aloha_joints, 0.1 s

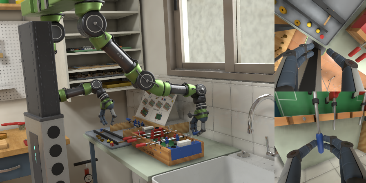R joints 15 35 45 -21 -82 -92, 626 -357 102, 0 33 -94, 17 93 33, 12, tips 0 -15 145, 12 14 145, -12 14 145. L joints -20 -25 124 31 -72 129, 312 78 156, 0 0 -100, 36 -93 0, 33, tips 0 26 146, 12 -25 147, -12 -25 146. Torso joints 838. Base. Camera -653 -1521 589, 60 79 -13, 79 -61 -7
[-0.352, -0.443, 2.168, 0.535, -1.260, 2.247, 0.26, 0.000, 0.026, 0.146, 0.012, -0.025, 0.147, -0.012, -0.025, 0.146, 0.253, 0.606, 0.792, -0.372, -1.433, -1.614, 0.09, 0.000, -0.015, 0.145, 0.012, 0.014, 0.145, -0.012, 0.014, 0.145, 0.838, 0.000, 0.000, 0.000]

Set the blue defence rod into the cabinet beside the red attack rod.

[-0.352, -0.444, 2.168, 0.535, -1.260, 2.247, 0.26, 0.000, 0.026, 0.146, 0.012, -0.025, 0.147, -0.012, -0.024, 0.147, 0.252, 0.620, 0.743, -0.378, -1.406, -1.600, 0.00, 0.000, 0.004, 0.137, 0.012, -0.005, 0.136, -0.012, -0.004, 0.137, 0.838, 0.000, 0.000, 0.000]
